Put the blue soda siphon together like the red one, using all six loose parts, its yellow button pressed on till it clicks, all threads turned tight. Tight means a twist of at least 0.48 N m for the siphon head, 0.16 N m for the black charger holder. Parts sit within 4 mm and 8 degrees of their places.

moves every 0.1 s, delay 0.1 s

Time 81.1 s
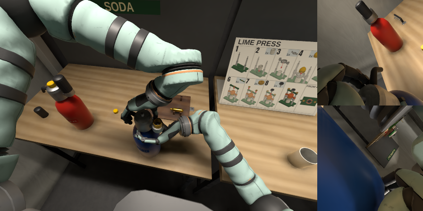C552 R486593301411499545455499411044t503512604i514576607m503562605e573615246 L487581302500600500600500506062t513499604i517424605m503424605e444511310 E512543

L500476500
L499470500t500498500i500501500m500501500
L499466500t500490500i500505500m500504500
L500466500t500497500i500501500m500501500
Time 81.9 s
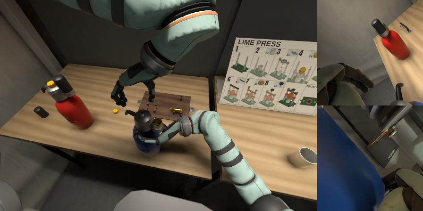C552 R486593301411499545455499411044t503512604i514575607m503562605e573615247 L487558302500600500600500506054t513492605i517427606m504425605e442495300 E512543

hold
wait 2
L500499500
hold
Lt500502500i500498500m500505499
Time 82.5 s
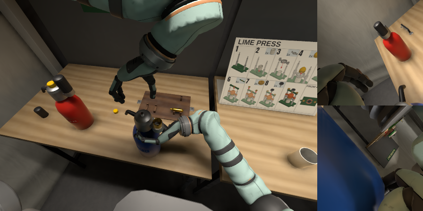C552 R486593301411499545455499411044t503512604i514575607m503562605e573615247 L487556302500600500600500506060t513497605i517424605m504424605e442493299 E512543

Lt500506500i499494500m500519492
Lt500510499i497490499m501535474
Lt500511499i496489499m501532463
Lt500508499
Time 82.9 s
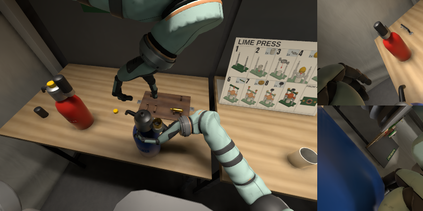C552 R486593301411499545455499411044t503512604i514575607m503562605e573615247 L487556302500600500600500506057t513504604i515416605m504453589e442493299 E512543

Li498497499
Lm501502494
Lm501500495
hold
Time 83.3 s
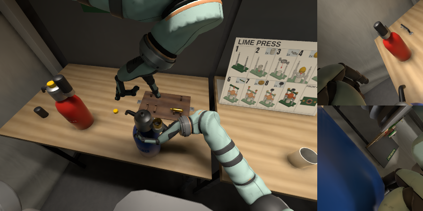C552 R486593301411499545455499411044t503512604i514575607m503562605e573615247 L487556302500600500600500506060t513510603i513412604m505464565e442493299 E512543

L503503504501498498500
L513511514504492495500
L525523527507485492500e514523517
L535537537509476488500e519535522
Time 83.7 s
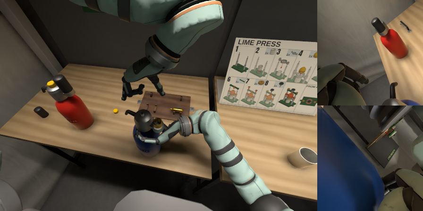C552 R486593302411499545455500411044t503512604i514575607m503562605e573615247 L493562309506600506598493518060t513510603i513412604m506463562e445499303 E512543

L542551543511468485500e521547525
L543563546511461484500e522557525
Re500499500 L540570543509455484500e520563521
L533572536507454486500e517565515
